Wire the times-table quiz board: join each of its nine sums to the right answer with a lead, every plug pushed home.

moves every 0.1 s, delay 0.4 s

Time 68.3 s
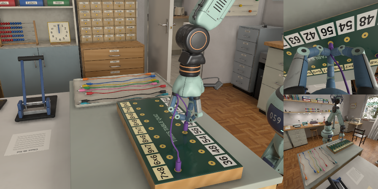C522 R538589412500600500451500413001t500491632i508504632m494503632e590458427

Rm498502500
hold
hold
R500501500
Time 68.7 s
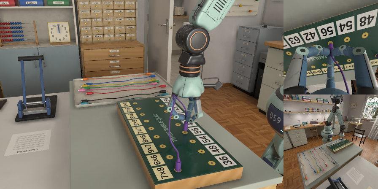C522 R538589412500600500451500413006t500489632i510506632m491505632e590458427

R500503500
R500505500
R500505500
R500505500
R500505500
R500504500
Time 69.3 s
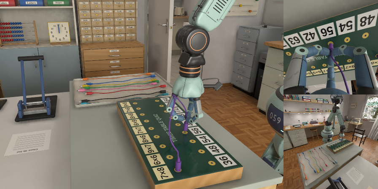C522 R538590412500600500451500413009t500488632i511506632m489507632e590458427

Ri501501501
Ri501501502
Ri501501503
Ri502501503
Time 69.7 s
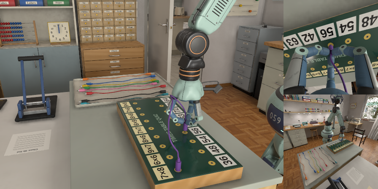C522 R538592412500600500451500413009t500488632i510506632m489507632e589459427

Rt500501500i501501502m501499500
Rt500503498i498499499m504497497
Rt500506497i495497497m507495495
Rt500507496i493496495m509495494
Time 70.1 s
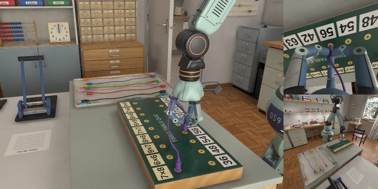C522 R538592412500600500451500413008t500488632i510506631m489507632e589460427

hold
Rm509494494
hold
hold
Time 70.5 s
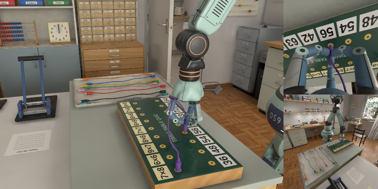C522 R538592412500600500451500413007t500488632i509505631m490507632e589460427

R500504500t500511493i488493491m514491489
R500507500t500516488i482489484m520487481
R500508499t500517487i481489483m521487480
R500508499t500516488
R500509500i482489484m520487481
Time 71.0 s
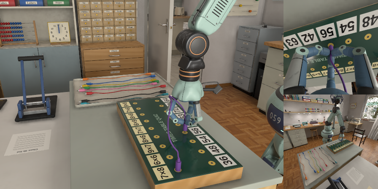C522 R538592412500600500451500413006t500489632i509505631m490507632e589460427

R500510500
R500511499
R500513499
R500513499t500517487i480489483m522487480
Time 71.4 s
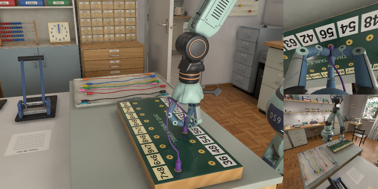C522 R538594412500600500451500413006t500489632i509505631m490507632e587461426

R500512499t500519486i479488482m523486478
R500509499i479488481
R500505499m524486477
R500502499
R499500499
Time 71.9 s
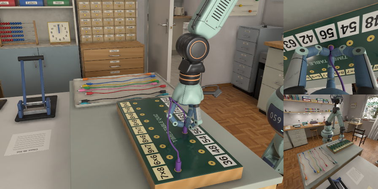C522 R538595413500600500451500413007t500488632i509505630m490507632e587461426

R499500499
Rt500518486i480488482m522487478
Rt500517487i481489483m521487480
Rt500516488i483490485m520488482
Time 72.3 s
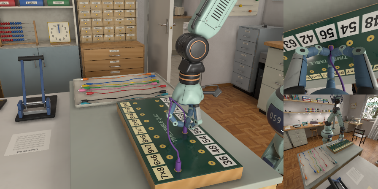C522 R538595413500600500451500413006t500489632i509505630m490506632e587461426

Rt500515489i484491486m519489483
Rt500509492i489494491m513492488
Rt500499498i501501498m501499496
Rt500491500i509506501m492504499
Rt500489501i511507502m491505500
Rt500490501i510506503m491506502
Rt500496500i505503501m495503501
Rt500500499m499501500
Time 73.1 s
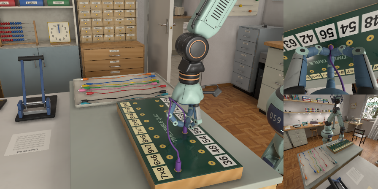C522 R538595412500600500451500413006t500488633i509504631m490506633e587461426

hold
R501499500t500501500
R501498500i499500500
R500492500
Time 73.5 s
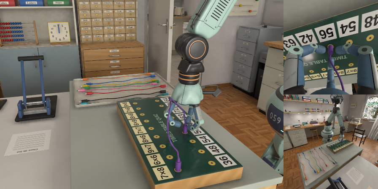C522 R538595412500600500451500413028t500477633i519511632m481511633e587461426

R500483500
R500472500
R500462501
R500455503501497500500
R500453509501493500500
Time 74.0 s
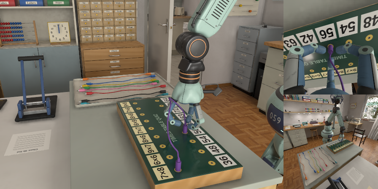C522 R538593412500600500451500413027t500478633i519511632m481511632e588460426

R499459527500489500500
R498469547500485499500
R497483562501484499500
R496495568501485500500
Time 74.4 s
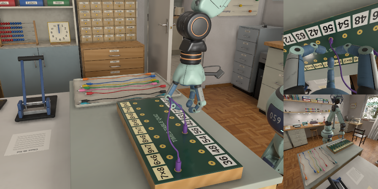C522 R538578413500600500452500412027t500478633i518511632m481511632e597452429

R497500571501486500500
R497501571501486500500
R496501572501485499500
R496500571501485499500
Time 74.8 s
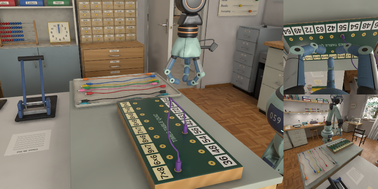C522 R537564431500600500471500404027t500478633i518511632m481511632e605446437

R496501571501486500500
R496501572501486500500
R497504570501485500500
R496510568501485500500
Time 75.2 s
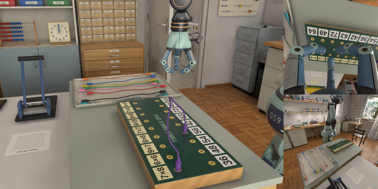C522 R535563462500600499493499400027t500478633i518511632m481511632e603447448

R496521560501488500500
R497532550502492500500
R497542536502496501500
R498549525
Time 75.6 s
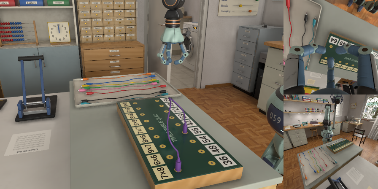C522 R533563489500600499512499401027t500478633i518511632m481511632e598452462

R498549518
R498544514
R499533509500500500500
R500522506
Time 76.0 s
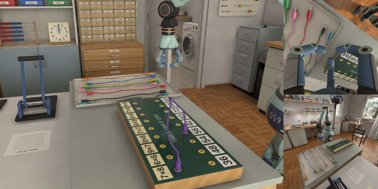C522 R531576514500600500528500404027t500478633i518511632m481511632e591463475

R500511503
hold
hold
R498507499501501498500
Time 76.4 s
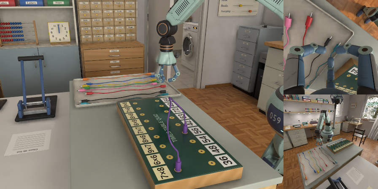C522 R531595521500600500528500404027t500478633i518511632m481511632e584474482

R495513499502502496500
R494517499502503495500
R495517499501502496500
R497516499501501497500
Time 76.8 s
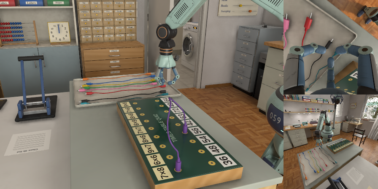C522 R531598522500600500528500404027t500478633i518511632m481511632e583476483

R499514499501501497500
R500511500
R500508500
R500505500
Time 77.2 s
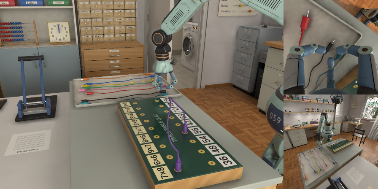C522 R529603521506600502525500403027t500478633i518511632m481511632e579483483

hold
hold
Rt500505500i496497500m503498501
hold
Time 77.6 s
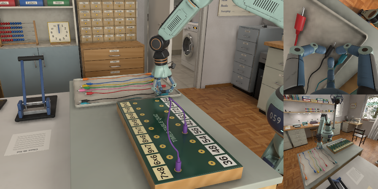C522 R529609521509600503524500403027t500478633i518511632m481511632e577487484

Rm503498501
Rt500504500i496498500m503498501
Rt500499500i501500500m503498501
Ri501500500m504498501
Rt500501498i498498498m501499499
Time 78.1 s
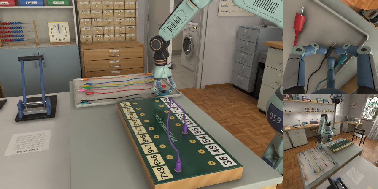C522 R529609521509600503524501403021t500482633i516510632m484510632e577488484

Rt500504498i496497498m501499498
hold
R500498500
R500496500
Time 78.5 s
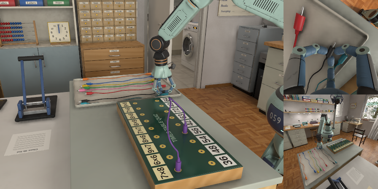C522 R529609521509600503524501403018t500482633i515509633m487508632e577488484

R500493500m501498500
R500490500500500501500
R500485500499500503500
R501480500499499505500
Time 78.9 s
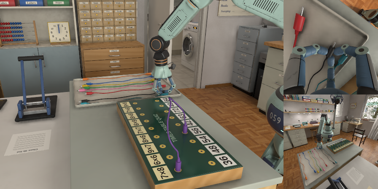C522 R529609521509600503524500403015t500483632i513508632m487508631e577487484

R502478500499500506500
R501480500498500506500
R500488500
hold
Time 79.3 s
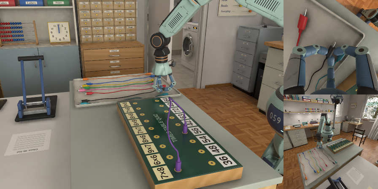C522 R529605521507600502524500403015t500483632i513508632m487508632e579484483

hold
Ri499497499
R500499500
R496494497
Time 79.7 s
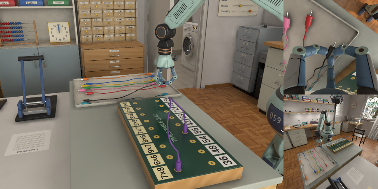C522 R529597521499600500525500403015t500483632i513508632m487508632e583477483

R490487494500501500500
R482477488
R474467483500502500500
R466457478
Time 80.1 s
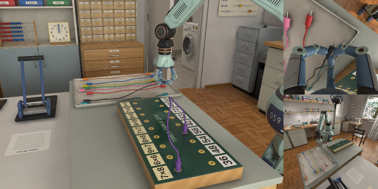C522 R529597521500600500525500403015t500483633i513508632m487508632e583477483

R461451474500502500500i499497499m500498498
R460448473500503500500
R459447473500503500500
R459448474500503500500
